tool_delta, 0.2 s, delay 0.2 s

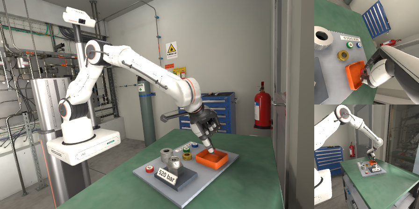R 195 288 612, 35 93 -10, 27 0 96, 14, tips 22 40 177, 21 90 179, 10 62 95, -14 59 85, -31 57 77. Base. Camera 364, -1 14 99, 99 10 0

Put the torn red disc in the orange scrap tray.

R511499520500500500486t500504499i501495499m500500500r500501499l501500500 B500500500
